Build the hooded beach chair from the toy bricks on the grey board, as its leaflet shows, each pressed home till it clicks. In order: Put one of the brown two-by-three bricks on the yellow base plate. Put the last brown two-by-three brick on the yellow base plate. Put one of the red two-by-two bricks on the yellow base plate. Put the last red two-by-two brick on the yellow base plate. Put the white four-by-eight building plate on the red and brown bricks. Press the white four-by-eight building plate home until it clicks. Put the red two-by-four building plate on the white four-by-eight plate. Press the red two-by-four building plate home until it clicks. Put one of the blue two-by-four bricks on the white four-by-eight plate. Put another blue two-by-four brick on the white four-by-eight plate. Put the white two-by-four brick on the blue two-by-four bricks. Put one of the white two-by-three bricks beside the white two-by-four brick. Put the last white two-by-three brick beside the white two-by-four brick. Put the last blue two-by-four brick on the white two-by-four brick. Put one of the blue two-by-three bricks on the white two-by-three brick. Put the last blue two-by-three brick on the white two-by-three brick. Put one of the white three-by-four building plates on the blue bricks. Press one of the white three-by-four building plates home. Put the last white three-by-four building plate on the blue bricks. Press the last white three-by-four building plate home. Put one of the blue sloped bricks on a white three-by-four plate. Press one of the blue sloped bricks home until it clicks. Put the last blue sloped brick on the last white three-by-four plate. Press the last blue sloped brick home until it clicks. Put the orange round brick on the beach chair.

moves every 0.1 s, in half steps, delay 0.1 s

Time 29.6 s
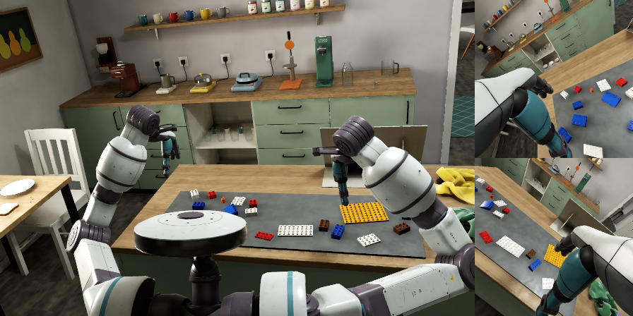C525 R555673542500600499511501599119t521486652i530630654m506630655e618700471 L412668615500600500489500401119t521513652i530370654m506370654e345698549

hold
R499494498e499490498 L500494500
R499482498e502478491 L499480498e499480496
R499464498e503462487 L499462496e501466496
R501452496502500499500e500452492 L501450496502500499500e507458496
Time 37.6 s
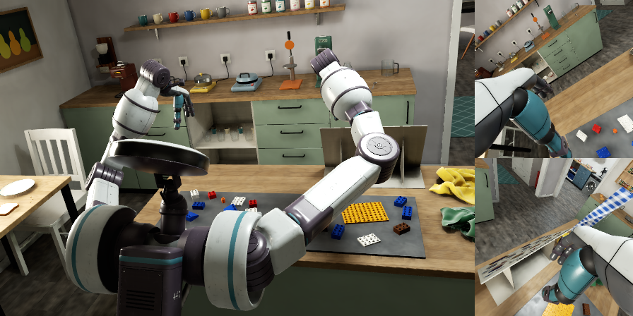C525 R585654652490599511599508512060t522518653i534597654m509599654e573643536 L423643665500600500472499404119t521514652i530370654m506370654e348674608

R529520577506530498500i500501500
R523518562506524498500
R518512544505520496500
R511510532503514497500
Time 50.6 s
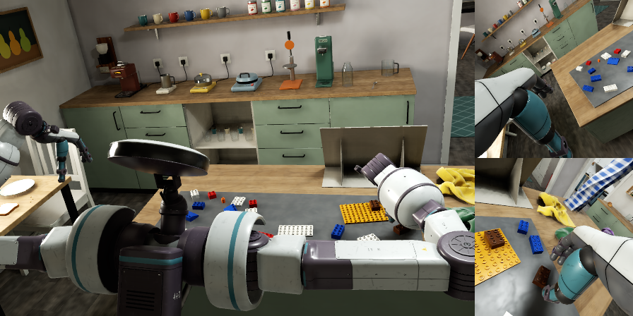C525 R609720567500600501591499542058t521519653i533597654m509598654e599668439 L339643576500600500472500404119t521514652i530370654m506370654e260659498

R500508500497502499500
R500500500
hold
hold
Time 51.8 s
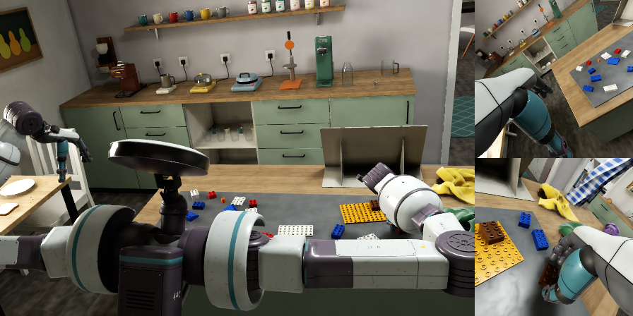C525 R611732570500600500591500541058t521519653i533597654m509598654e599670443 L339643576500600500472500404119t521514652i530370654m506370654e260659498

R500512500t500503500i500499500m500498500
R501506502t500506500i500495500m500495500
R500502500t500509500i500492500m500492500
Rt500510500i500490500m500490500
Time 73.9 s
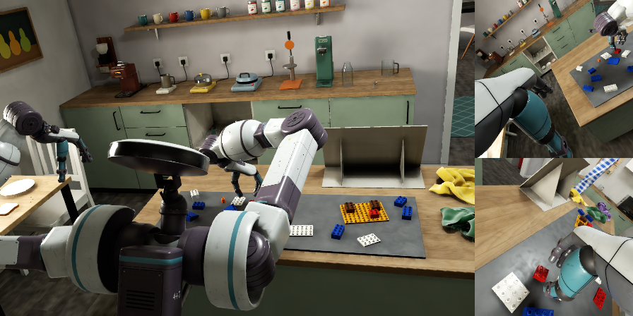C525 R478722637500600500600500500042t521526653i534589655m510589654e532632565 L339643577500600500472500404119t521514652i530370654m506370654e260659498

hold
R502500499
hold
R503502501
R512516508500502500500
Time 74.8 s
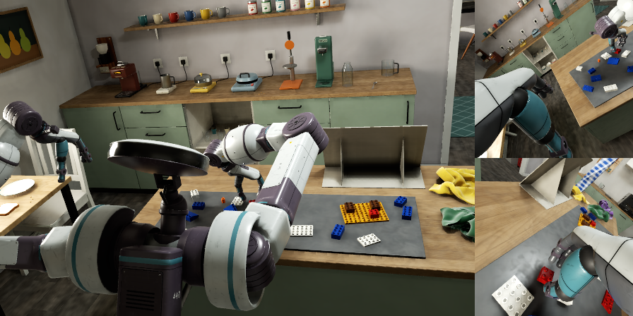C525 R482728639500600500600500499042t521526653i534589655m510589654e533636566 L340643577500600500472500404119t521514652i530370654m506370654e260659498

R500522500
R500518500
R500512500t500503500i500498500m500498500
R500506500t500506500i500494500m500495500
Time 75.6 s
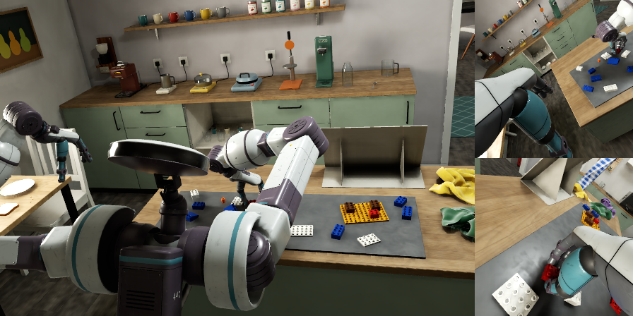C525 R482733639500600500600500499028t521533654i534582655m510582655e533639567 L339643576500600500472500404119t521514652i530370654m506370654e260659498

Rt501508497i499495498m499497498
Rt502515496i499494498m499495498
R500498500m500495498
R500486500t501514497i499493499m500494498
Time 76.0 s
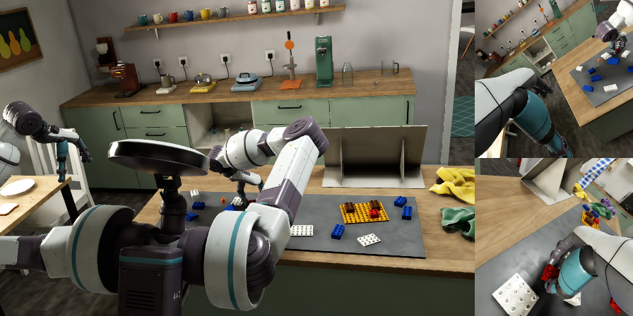C525 R482733639500600500600500499027t521534653i534581655m509582654e533639567 L339643577500600500472500404119t521514652i530370654m506370654e260659498

R502472499i499492498
R509456496e507468486
R521446489
R546444479
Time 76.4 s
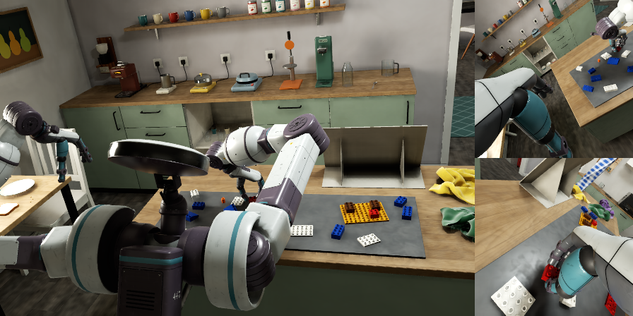C525 R484726638500600500600500499027t521534653i534581655m509581654e535633564 L339643577500600500472500404119t521514652i530370654m506370654e260659498

R571454467
R593470458500502500500
R606486452
R610494451498502501500e582490430
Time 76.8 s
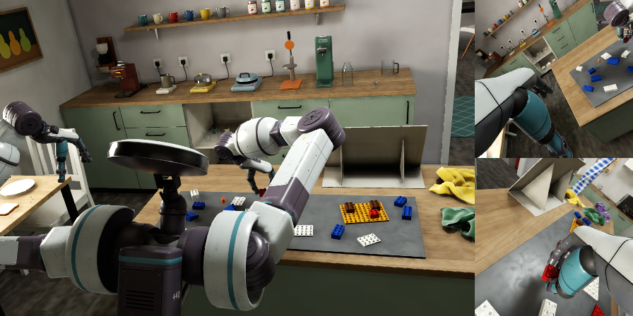C525 R500717631500600501600500498027t521534653i534581655m509581654e551628551 L339643576500600500472500404119t521514652i530370654m506370654e260659498

R608498452e576492428
R608498452499502498500e573496425
R609500449e571500421
R610500451499502498500
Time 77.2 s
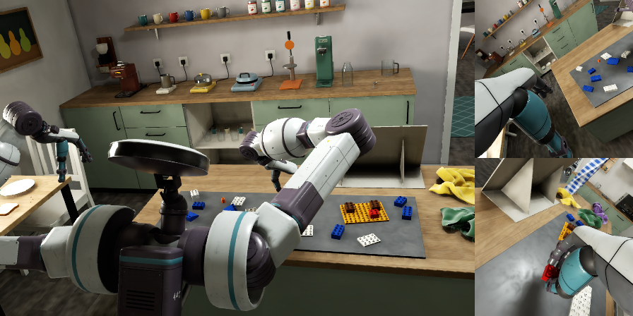C525 R521717621500600500600500497027t521534653i534581655m509581654e564627539 L339643577500600500472500404119t521514652i530370654m506370654e260659498

R610498451
R610500451500502500500
R610498451500502500500e553510413
R607502450e551522414
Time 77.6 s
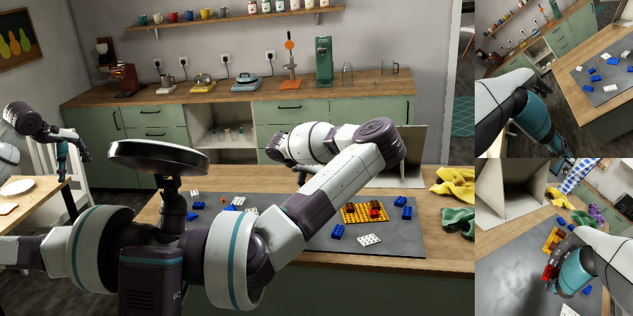C525 R548717609500600500600500496027t521534653i534581655m509581654e582630515 L339643577500600500472500404119t521514652i530370654m506370654e260659498

R605504451499502498500e555546413
R598514455
R586524463500502500500
R564534472
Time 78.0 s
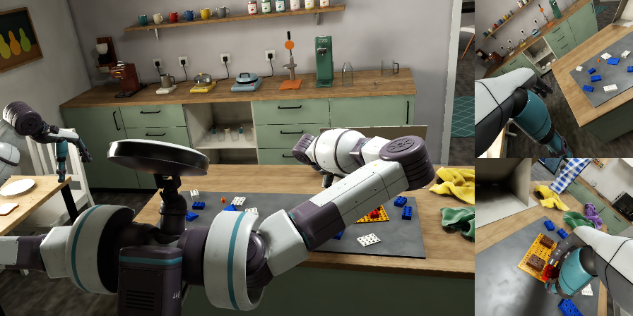C525 R570719599500600500600500495027t521534653i534581655m509581654e592639498 L340643576500600500472500404119t521514652i530370654m506370654e260659498

R540542482
R518538491
R506530498
R500516500
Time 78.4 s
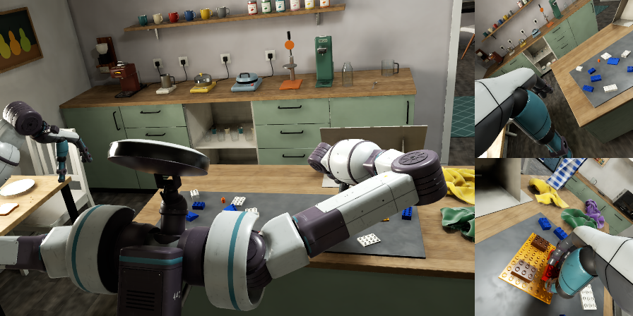C525 R578726596499600500600501494027t521534653i534581655m509581654e594643494 L339643576500600500472500404119t521514652i530370654m506370654e260659498

hold
hold
R503502497501504497500
R505506496501506497500
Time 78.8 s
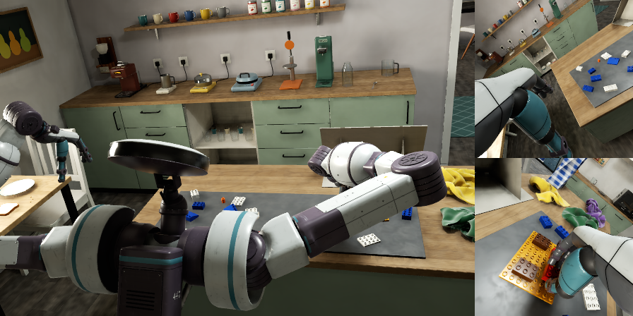C525 R578728596500600500600500494027t521534653i534581655m509581654e594644495 L339643577500600500472500404119t521514652i530370654m506370654e260659498

R504510498
R502510499
R500510500
R500508500
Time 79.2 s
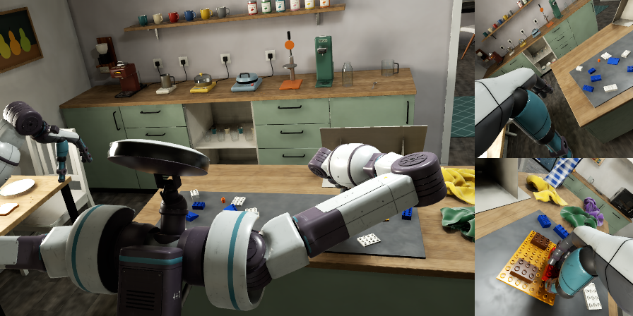C525 R579730595501600500600499492027t521534653i534581655m509581654e594644495 L339643577500600500472500404119t521514652i530370654m506370654e260659498

R500508500
R500510500
hold
hold
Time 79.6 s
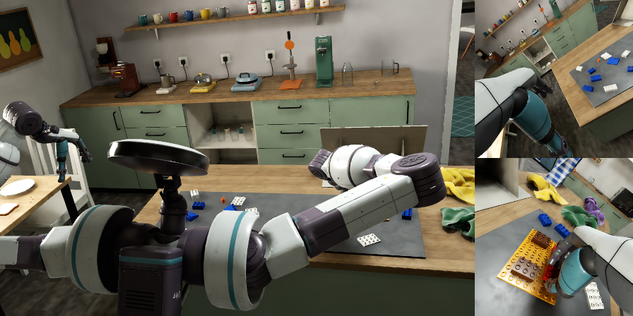C525 R579731595501600501600499492027t521534653i534581655m509581654e594645495 L339643576500600500472500404119t521514652i530370654m506370654e260659498

hold
R500510500t503522494i499489497m499490496
R500514500t504531489i498485495m499485494e498498505
R500518500t504532489i498484495
R500520500t504532489
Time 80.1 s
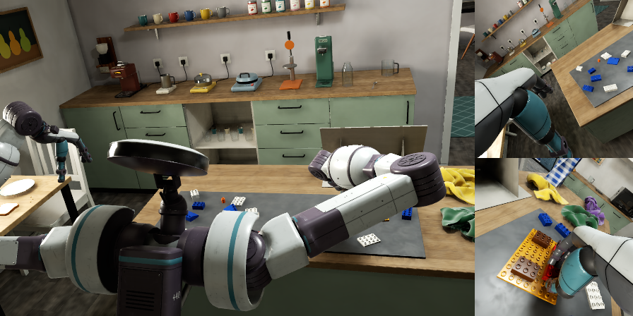C525 R579732595501600501600499492025t521535653i534580654m509581654e594645496 L339643576500600500472500404119t521514652i530370654m506370654e260659498

Rm499485494
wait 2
R500512500
R500508500
R500504500
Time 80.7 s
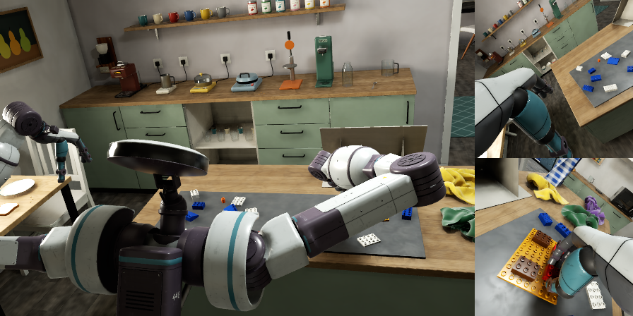C525 R579732595501600501600499492025t521535653i534580654m509581654e594645496 L339643576500600500472500404119t521514652i530370654m506370654e260659498

R500502500t503524493i498488497m499489496
R500502500t501508498i499496499m500496499
Rt500499500i500501500m500501500
R500502500
hold
Rt500500499i500501500m500501500
Rt500498500i500503500m500503500
Rt500496500i500504500m500505500
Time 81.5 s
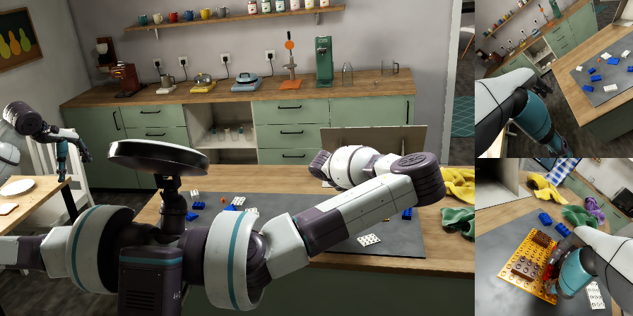C525 R579732595501600500600499492030t521532653i534583655m509583654e594645496 L339643576500600500472500404119t521514652i530370654m506370654e260659498

Rm500505500
Rt500498500m500505500
R502500499
R502494499
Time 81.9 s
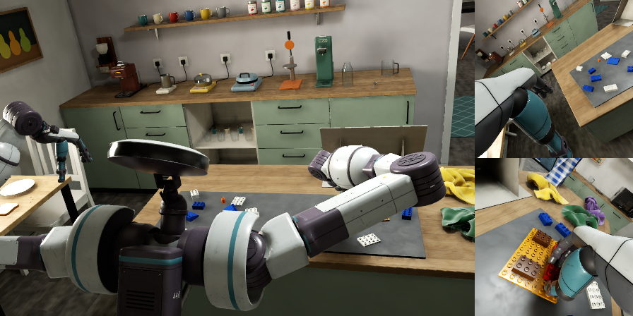C525 R579732595501600500600499492037t520529653i534586655m509587653e594645496 L339643576500600500472500404119t521514652i530370654m506370654e260659498

R500486500
R500480500m500500501
R500476500m500498501
R500472500
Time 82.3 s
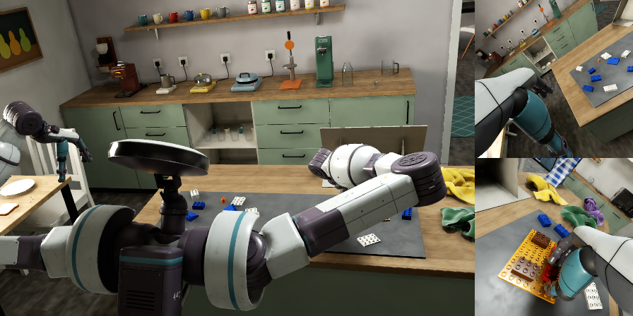C525 R579729595501600500600499492038t520529653i534586655m509589654e594644495 L339643577500600500472500404119t521514652i530370654m506370654e260659498

R500470500t501500500
R500472500
R500474500e497484497
R500484500
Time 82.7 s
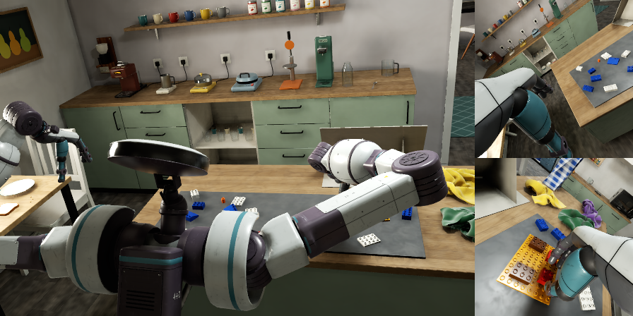C525 R579723595501600500600499492037t521529653i534586655m509587655e594641493 L339643576500600500472500404119t521514652i530370654m506370654e260659498

hold
hold
hold
Rt500499501i499503501
Rt500490502i498513502m499489493
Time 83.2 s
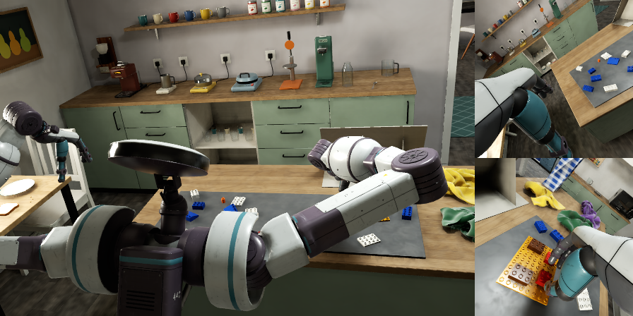C525 R579721595501600500600499492037t521529653i534587655m509587655e594641493 L339643577500600500472500404119t521514652i530370654m506370654e260659498

Rt500475502i494527502m498473473
Rt500465499i493531499m499473456
Rt501472498i491525497m499482452
Rt501481497i494516496m500496472
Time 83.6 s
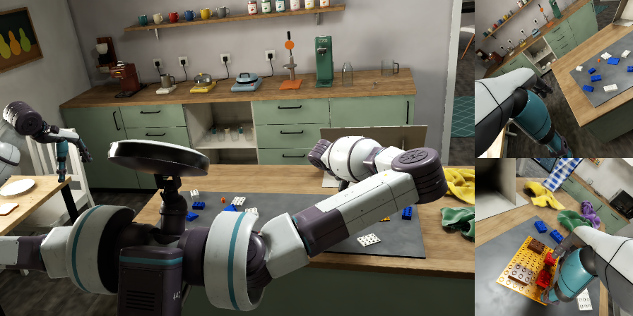C525 R579721595501600500600499492068t521499654i527618656m507558616e594641493 L339643576500600500472500404119t521514652i530370654m506370654e260659498

Rt500491498i496508497m501497488
Rm501499494
hold
R500492500t500504501i499499500e502506499
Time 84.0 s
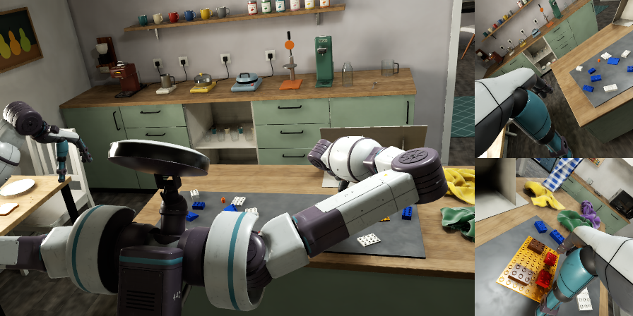C525 R579721595501600500600499492083t522486652i522625654m508554595e594641493 L339643576500600500472500404119t521514652i530370654m506370654e260659498

R500480500500498500500t500508501i499497500e506516493
R488472498500490500500t500510501i500494500e507516486
R470468491500480500500t500510500i500494499e505504481
R452472487500468500500t500510500i500494499e505494474
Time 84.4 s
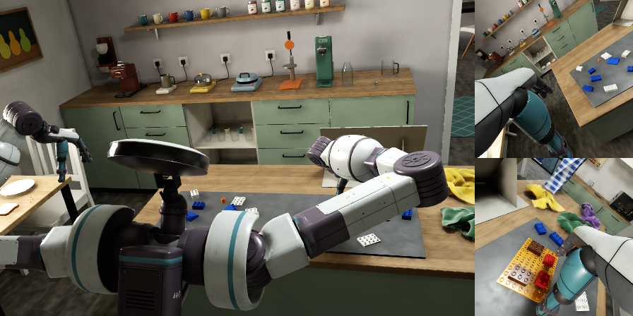C525 R577717595501600500600499497069t522496653i521617656m508554593e595643491 L340643577500600500472500404119t521514652i530370654m506370654e260659498

R436482485500458500500t500511500i500493499
R429498484500452500500t500511500i500491500
R427504485500448500500t500510497i500490496e511526469
R429508484498444501500t501510491i501490491e512530467
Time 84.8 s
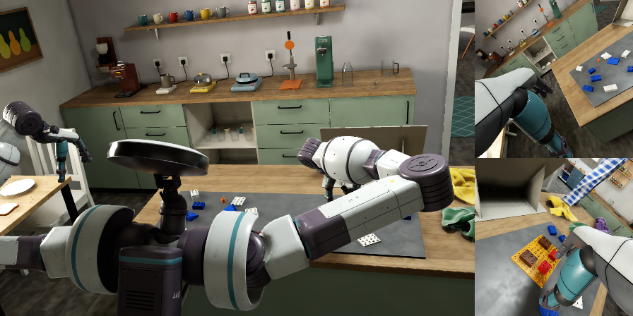C525 R563714592501600501596498529051t522509653i522607655m508554593e597644485 L339643576500600500472500404119t521514652i530370654m506370654e260659498

R430510483499444503500t501509499i501493501m500500499
R431508485501444502500t499497502i499501499m500500499
R430510483501444502500t499498499i500500496m500500501
R430512483499444503500t500500493m500500501
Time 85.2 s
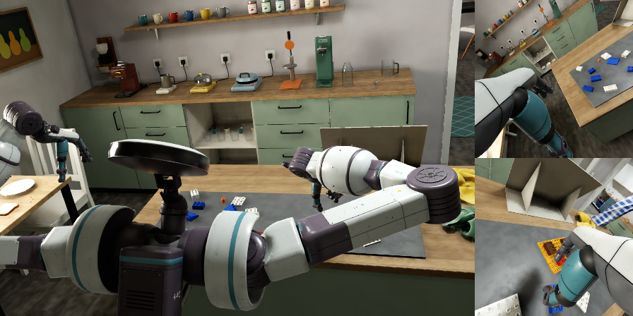C525 R550715588502600500578499562040t522517651i522599652m508554592e598648480 L340643577500600500472500404119t521514652i530370654m506370654e260659498

R429514484499444503500t501509499i501493500m500500499
R429516486501446502500t500500498i500500499m500500499e504510479
R431518485502450504500t500499498e503506481
R438522486500456504500m500500501
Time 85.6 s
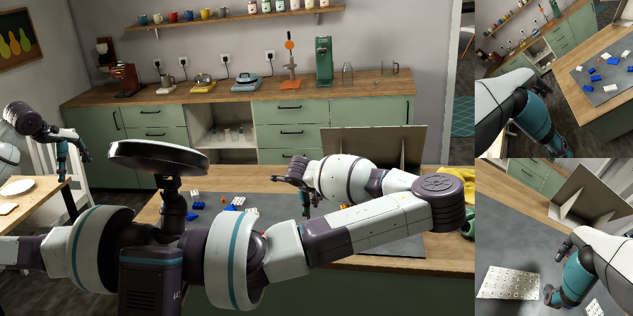C525 R532719584502600500542499591036t523519647i522596647m508554592e599651475 L339643577500600500472500404119t521514652i530370654m506370654e260659498

R449530486499464503500
R464532491501474502500
R481530497501486502500
R494524500499494503500
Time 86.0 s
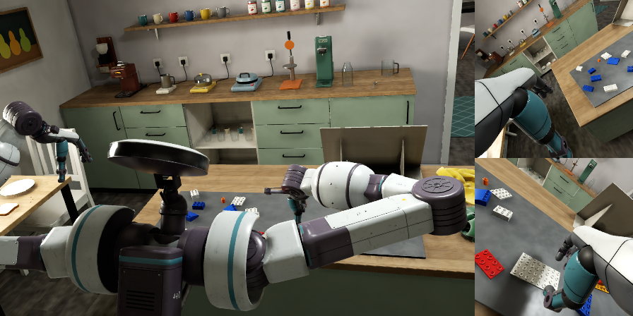C525 R522724582501600500519500598039t522517645i522598646m508554593e599653475 L339643577500600500472500404119t521514652i530370654m506370654e260659498

hold
hold
hold
R494514511
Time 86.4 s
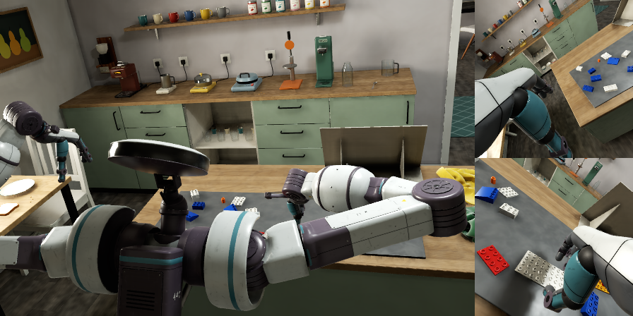C525 R522727582500600500518500598039t522517644i522598646m508554593e599654475 L339643577500600500472500404119t521514652i530370654m506370654e260659498

R489530520
R492536518500502500500
R497534510e500502515
R498528501 Le500496496
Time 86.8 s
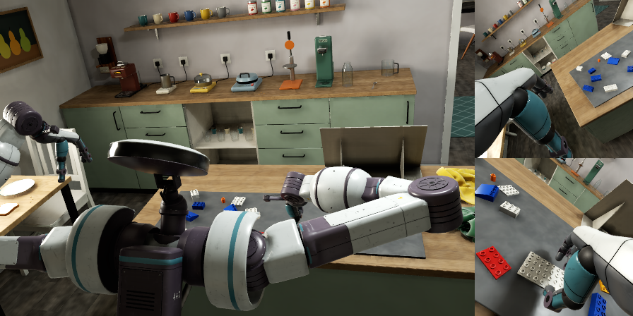C525 R520733585500600499519501598039t522517644i522599646m508554593e599654481 L339643577500600500472500404119t521514652i530370654m506370654e260659498

R499520498
R499512498
R500510500t500502497i500499497
R501508502t500502500i500498500m500500499
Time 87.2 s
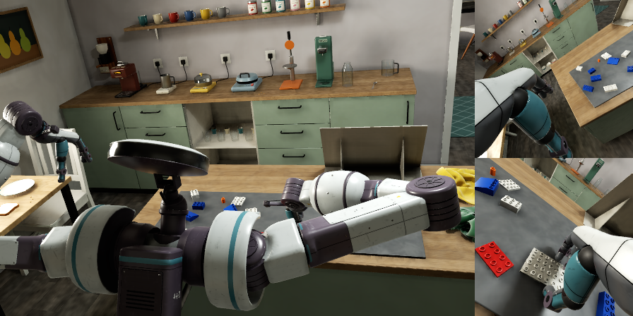C525 R520736585500600500519500598039t522517644i522598645m508554593e599655482 L339643576500600500472500404119t521514652i530370654m506370654e260659497

R501508502t500506499i501494499m500500497
Rt501502495i501498495m500501500
R502506499t501505496i500499500m500500501
Rt500502501i500499501m500500499
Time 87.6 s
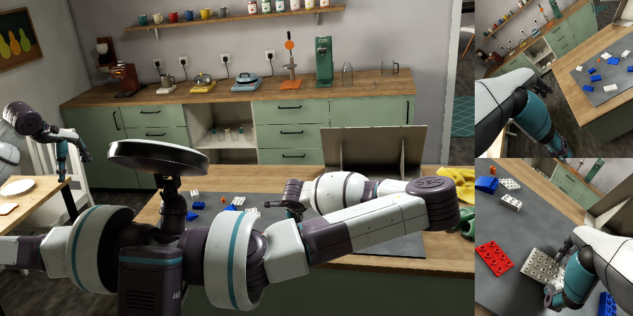C525 R520738585500600500519500598034t523521640i523595641m508555592e599655482 L339643576500600500472500404119t521514652i530370654m506370654e260659497

Rt500503500i500497499
R500500500i501496497m500500497
hold
R500500500m500500498
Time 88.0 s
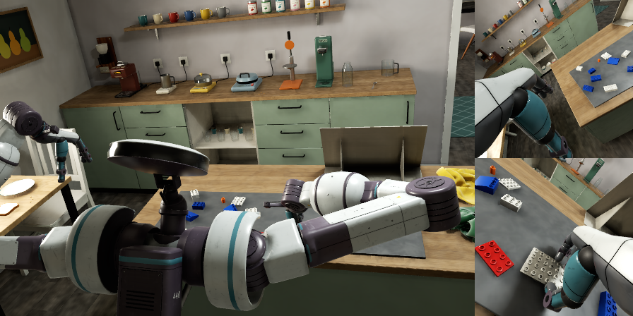C525 R520737585500600500519500598032t523522640i523594642m508555590e599655482 L339643576500600500472500404119t521514652i530370654m506370654e260659497

R500496500t500504499i500497499m500500498
R500484500i501496499m500500498
R503468501t501505499i501495499m500500498
R512454504t501506498m500500497
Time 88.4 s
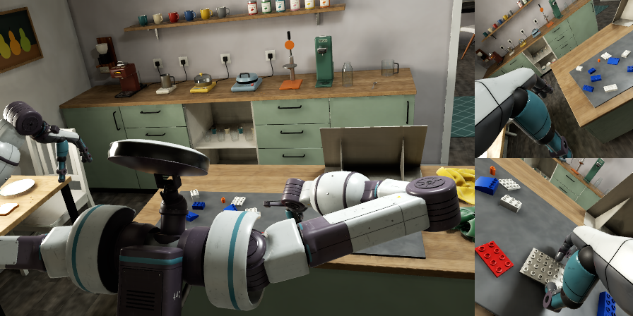C525 R520735585500600500519500598032t523522640i524594641m508555587e599654481 L339643577500600500472500404119t521514652i530370654m506370654e260659497

R527444508501498502500t501507498i501494498
R554446517501496502500i501493498m500500497
R583456524501496502500t500508499
R603470531501494502500t500509498i501491497m500500497e504506446
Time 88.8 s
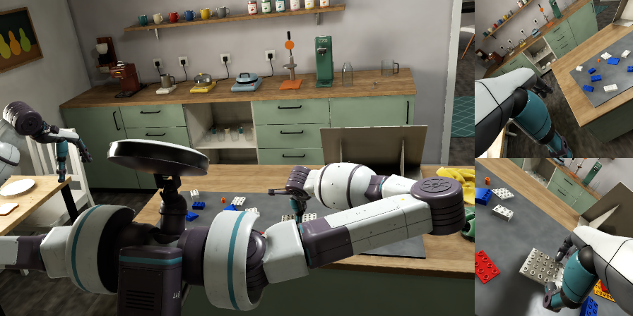C525 R529724588499600500517500599032t524522639i524594641m509555584e600654472 L339643576500600500472500404119t521514652i530370654m506370654e260659497

R615482537501494502500e503506455
R619490538502494504500t501510498i501490497m500501497e502508462
R618494536502494504500e501510476
R618494536501494502500m500501498
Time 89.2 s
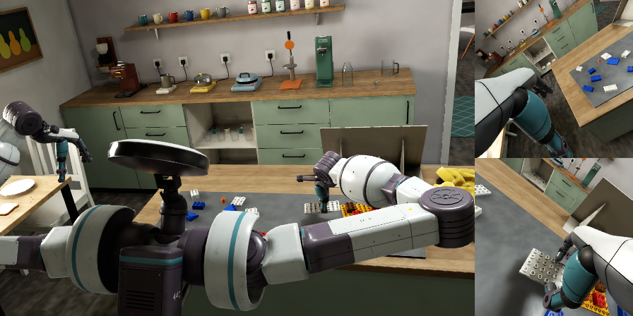C525 R554720596497600500512500599033t523522639i524594641m509555581e600656464 L339643577500600500472500404119t521514652i530370654m506370654e260659497

R617494537501494502500
R611502533501496502500
R599506531503496501500
R579518524
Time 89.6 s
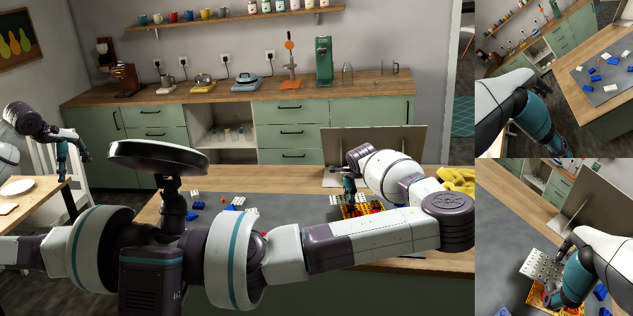C525 R578720604494600500508500600033t524522639i524594641m509556579e600657465 L339643576500600500472500404119t521514652i530370654m506370654e260659497

R558526520500498500500e499496513
R532530511
R512526504
R502518499
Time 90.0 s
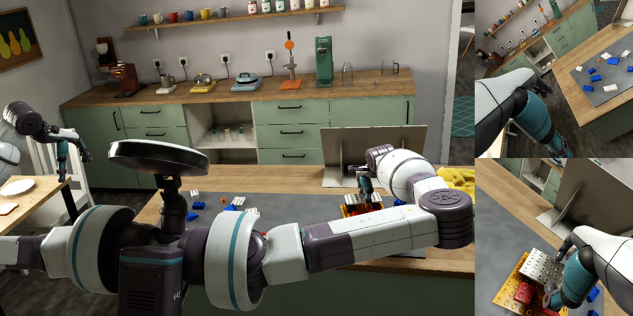C525 R589725607493600500506500600033t524522639i524594641m509556579e600657468 L339643577500600500472500404119t521514652i530370654m506370654e260659497

hold
hold
hold
R498504501500498500500
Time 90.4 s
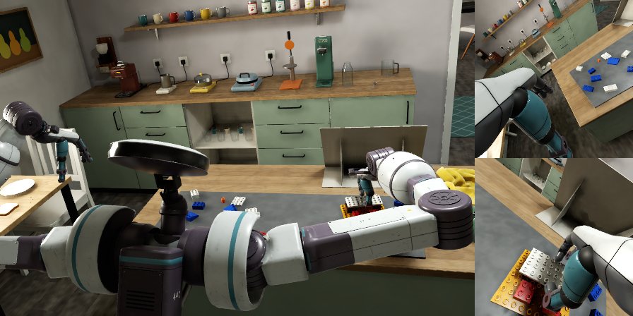C525 R589727607494600500506500600033t524522639i524594641m509556579e600657468 L339643576500600500472500404119t521514652i530370654m506370654e260659497

R498508501499498503500
R498510501499498503500
R500512500499498503500t499509498i501491498m500500499
R499512498
